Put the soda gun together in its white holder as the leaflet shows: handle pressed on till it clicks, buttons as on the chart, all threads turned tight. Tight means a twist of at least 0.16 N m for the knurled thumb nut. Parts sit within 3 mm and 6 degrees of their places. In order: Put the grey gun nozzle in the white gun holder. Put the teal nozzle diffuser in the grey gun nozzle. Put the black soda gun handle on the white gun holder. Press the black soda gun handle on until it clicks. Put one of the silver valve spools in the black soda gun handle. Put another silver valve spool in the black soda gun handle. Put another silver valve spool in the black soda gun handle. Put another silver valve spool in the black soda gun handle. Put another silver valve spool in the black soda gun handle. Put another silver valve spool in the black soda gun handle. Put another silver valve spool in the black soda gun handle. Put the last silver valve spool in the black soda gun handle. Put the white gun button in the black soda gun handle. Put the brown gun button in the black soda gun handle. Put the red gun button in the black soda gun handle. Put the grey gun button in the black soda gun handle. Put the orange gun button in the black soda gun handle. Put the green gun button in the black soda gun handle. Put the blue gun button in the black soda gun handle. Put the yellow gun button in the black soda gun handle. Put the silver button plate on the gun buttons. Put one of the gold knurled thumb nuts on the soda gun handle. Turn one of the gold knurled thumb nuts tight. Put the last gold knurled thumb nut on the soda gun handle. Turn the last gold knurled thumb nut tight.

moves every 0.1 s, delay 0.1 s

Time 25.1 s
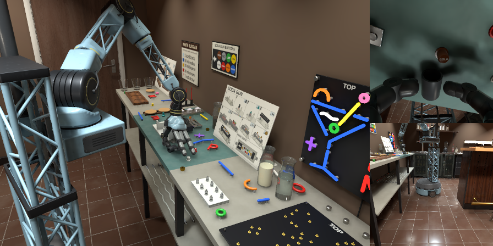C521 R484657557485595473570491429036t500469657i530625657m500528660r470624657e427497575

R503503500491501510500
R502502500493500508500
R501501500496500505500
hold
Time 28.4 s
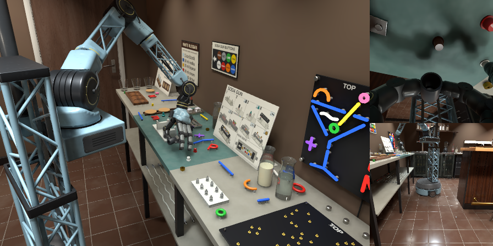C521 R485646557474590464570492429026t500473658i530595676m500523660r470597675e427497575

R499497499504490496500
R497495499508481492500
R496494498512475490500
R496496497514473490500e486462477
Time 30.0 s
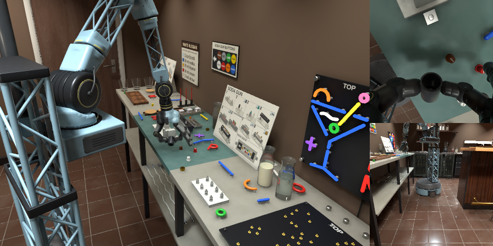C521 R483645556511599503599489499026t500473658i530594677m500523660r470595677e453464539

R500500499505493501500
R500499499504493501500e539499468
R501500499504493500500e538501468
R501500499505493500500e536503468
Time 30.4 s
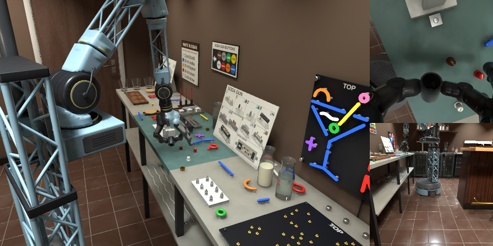C521 R483645556510599510599489508026t500473658i530594677m500523660r470595677e468464528

R500500499506492501500
R500500499506492501500
R501501499506491501500
R501501499506491501500
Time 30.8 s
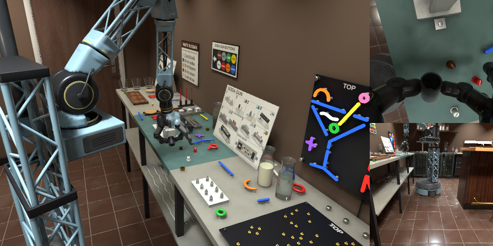C521 R483646556509598518597488519026t500473658i530594677m500523660r470595677e481466515

R501500499506491502500
R501500498507491502500
R501501498507488502500
R501502498508487503500
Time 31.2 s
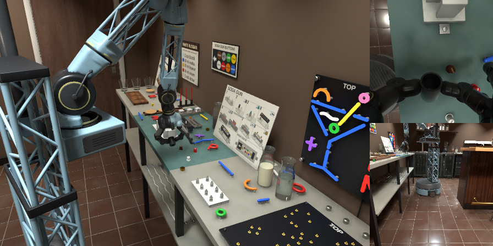C521 R484646556504596527594487531026t500473658i530594677m500523660r470595677e493469502

R500502499509486504500
R501501498509486504500
R502501498509484505500
R501502498510482506500
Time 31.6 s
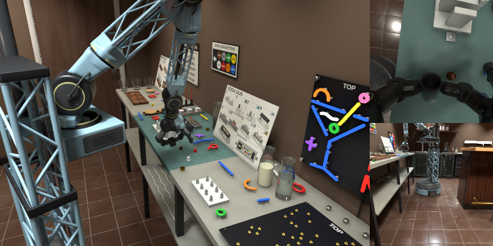C521 R484646556493593537587487548026t500473658i530594677m500523660r470595677e505477484

R502503499511481507500
R503503498512478508500
R503503499512475510500
R503504499512473512500
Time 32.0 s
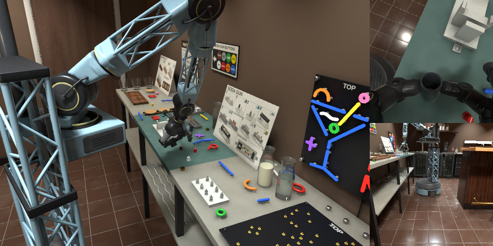C521 R484647556472585545570486570026t500473658i530594677m500523660r470595677e517492462

R504504499511473514500
R504504500510472515500
R502506500508474515500t500504498m500495499
R500513501505482511500
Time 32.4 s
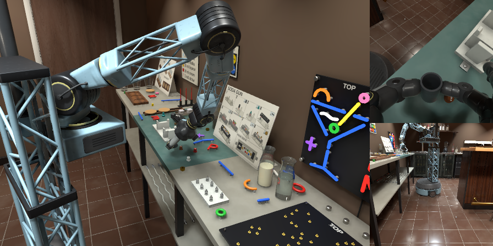C521 R484648556441570539541484590026t500473658i530594677m500523660r470595677e526515452

R499517501502491506500
R498512500
R499505500500499501500
hold
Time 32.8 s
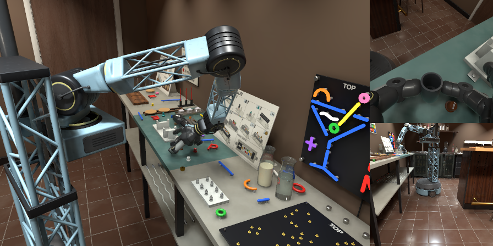C521 R484653556431564534531484594026t500474657i530594677m500523660r470595677e529523454

R500500500
hold
R500501500
R500503500
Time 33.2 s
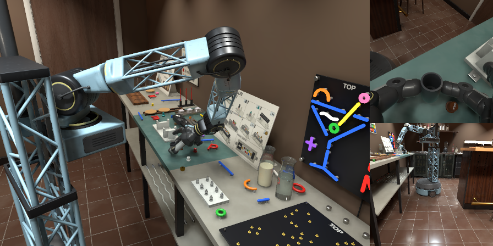C521 R484653556431564533531484594026t500474657i530594677m500523660r470595677e529523454

R500504500
R500503500
R500503500
R500504500
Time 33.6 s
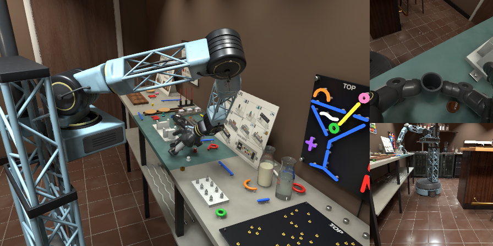C521 R484654556431564533531484594026t500474657i530594677m500523660r470595677e530525454

R500504500
R500503500
hold
R500500500
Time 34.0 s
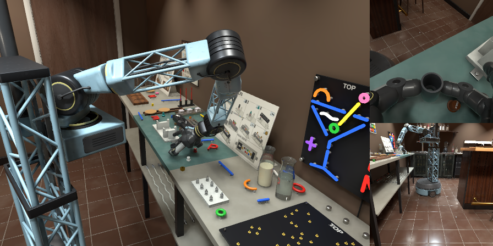C521 R484655556431564534531484594026t500474657i530594677m500523660r470595677e530525454

hold
R499500500
hold
hold
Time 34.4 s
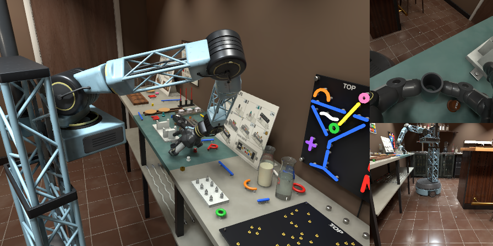C521 R484655556431564533531484594026t500474657i530594677m500524660r470595676e530525454

hold
Rt500502499m500496498
Rt500501500m500499500
Rt500499500m500501500
hold
Rt500498500
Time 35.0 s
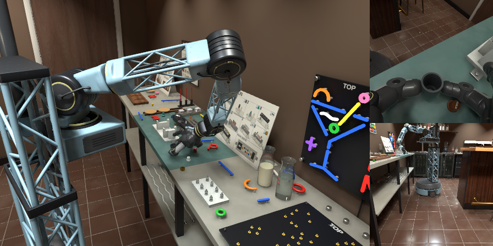C521 R484655556431564533531484594028t500473657i530594677m500525661r470595676e530525454

R499500500m500501500
Rt500496500m500503500
Rt500492500i500511494m500508499r500510495
Rt500494501i500517491m500506500r500517490
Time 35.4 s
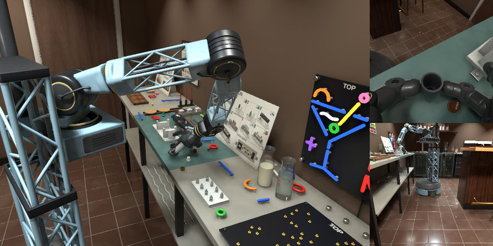C521 R484655556431564533531484594033t500471657i530594676m500527661r470595676e530525454

Rt500497501i500517491m500504500r500518489
Rt500499501i500516489m500501500r500516489
Ri500514490r500514490
Ri500511491r500510492
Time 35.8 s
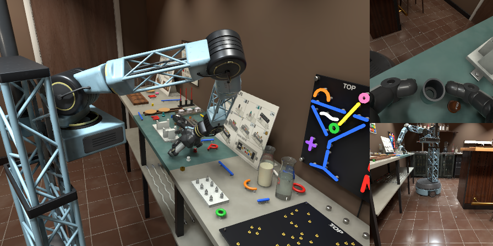C521 R484655556431564533531484594042t500466658i530615665m500532660r470616664e530525454

Ri500507494r500506495
Rr500502498
Rr500504496
Ri500501499
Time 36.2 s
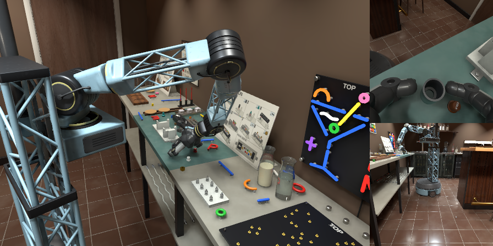C521 R484655556431564533531484594042t500466658i530624657m500532660r470622660e530525454

R500497499
R500486499499498498500r500504496
R499475497498494496500
R498473496496486490500
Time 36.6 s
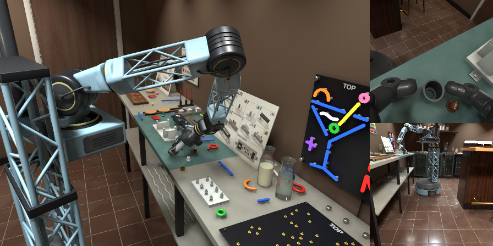C521 R484650555431566530527485595042t500466658i530624657m500532660r470622660e528518456

R497479494495479485500
R496486492495475481500
R495492489495473480500
R496496486497473479500
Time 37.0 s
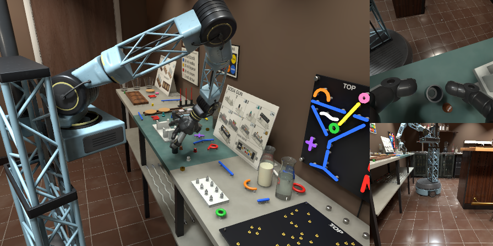C521 R483644550444582506492488599042t500466658i530625657m500532660r470622660e519497474

R497498488499473478500
R500499494502473478500
R503498503504473479500
R504499511505473480500e465469542
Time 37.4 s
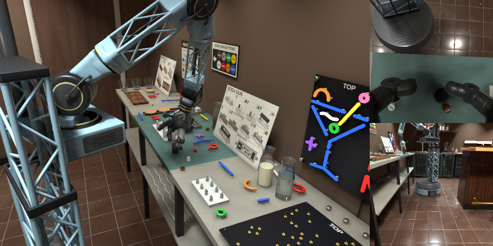C521 R484644548471595492453493588042t500466658i530625657m500532660r470622660e506480490

R504500515507474480500
R503502517508476482500
R502502516509479485500
R501502511506486491500
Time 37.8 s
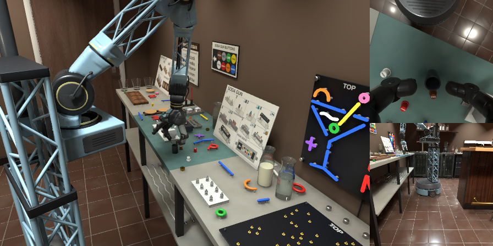C521 R486644554496600498426499567042t500466658i530625657m500532660r470622660e492470506

hold
R500500501
hold
hold
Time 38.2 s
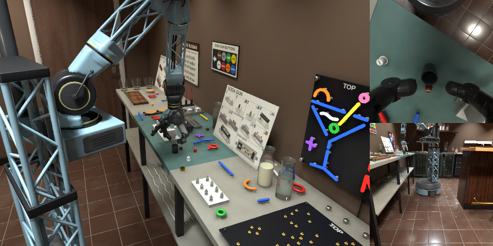C521 R486644555500600500422500563042t500466658i530625657m500532660r470622660e489469509

hold
R502508499
R502515499
R501518500
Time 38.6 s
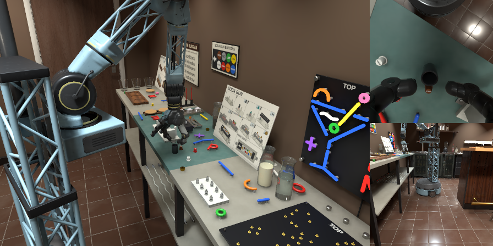C521 R487648555499600500422500563042t500466658i530625657m500532660r470622660e490471512

R501514500
R500508500
hold
hold
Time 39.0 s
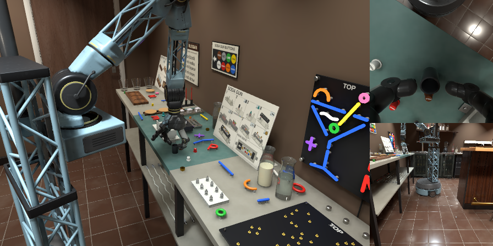C521 R487651555499600500422500563042t500466658i530625657m500532660r470622660e490474515

hold
Rt500505500m500496500r500503497
Rt500506500m500495500
Rm500495500
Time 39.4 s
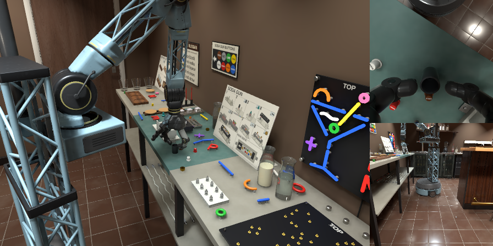C521 R487651555500600500422500563037t500469658i530625657m500529660r470621660e490474515

Rt500504500m500495500
Rt500503500m500495500
Rm500495500
Rt500503500m500495500
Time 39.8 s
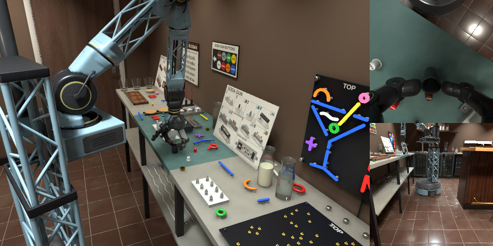C521 R487651555500600500422500563027t500473658i530625657m500524660r470621660e490473515

Rt500499499m500499499
Rt500501499i500496503m500496498r500502498
Rt500502498i500493506m500495497r500497503
Ri500492506r500493505
Rt500504498i500492506m500494498r500492506
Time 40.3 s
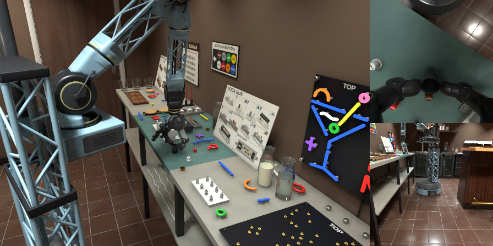C521 R487651555500600500422500563026t500473658i530620661m500522659r470619662e490474515

Rt500504499i500492506r500492506
Ri500492505r500492505
Ri500492505r500493504
R500492500i500492505r500496502
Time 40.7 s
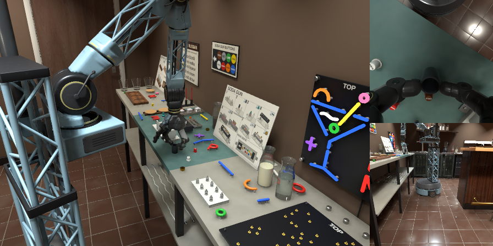C521 R487651555500600500422500563025t500473658i530610667m500522660r470608670e490473515

R500479500i500493504r500494503
R499466500500499500500i500493504r500494503
R496457503501497500500t500504498i500493504r500494503
R490458510500495500500i500494503r500495503
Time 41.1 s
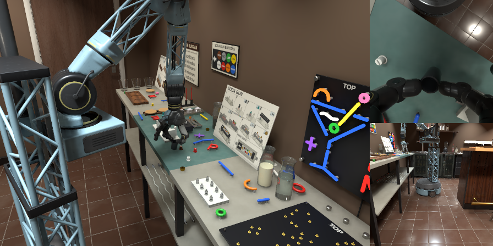C521 R487641556500600500422500562024t500473658i530602672m500521659r470601673e487465505

R483466518500492500500t500505498i500494503m500495499r500495502
R476479529500489501500e495496500
R470491538500487501500e499505515
R468498547499484501500e502513527
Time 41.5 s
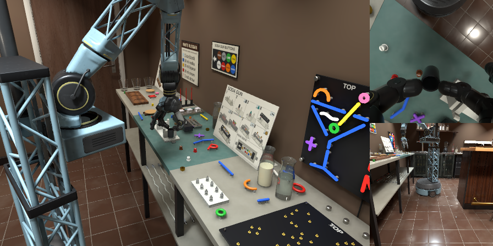C521 R479629564500600500414500552023t500475658i530596676m500521660r470595676e483462504

R468500555500481500500m500493497r500499500e503518533
R472500561500480500500
R476500563501480500500
R480500564501479501500
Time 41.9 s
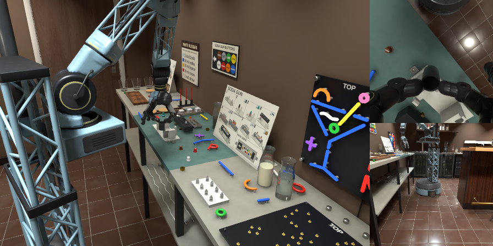C521 R467629587500600500404500527023t500475658i530595676m500521660r470594676e485471519

R482499564501479500500
R487499564501480500500
R492500565501481500500
R498503560501483500500e506537532
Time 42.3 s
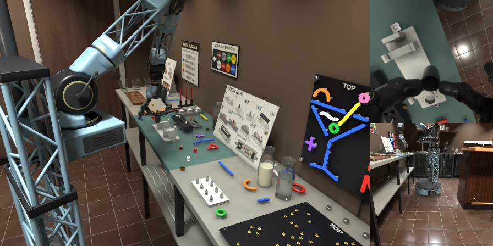C521 R460629617499600500400499494023t500475658i530595676m500521660r470594676e487484533

R503506551501487500500e504535528
R505514539501490499500e502532525
R505525529501493499500
R503531518501496499500
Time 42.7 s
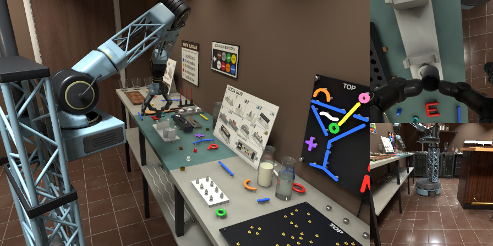C521 R460633633499600499402499479023t500475658i530595676m500521660r470594676e488499545

R502529508501498500500
R501520502
hold
R500502500
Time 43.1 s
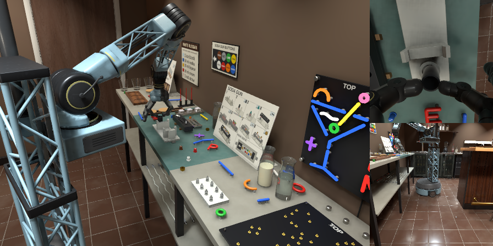C521 R461644637499600499403499476023t500475658i530595676m500521660r470594676e488505549

hold
hold
hold
hold
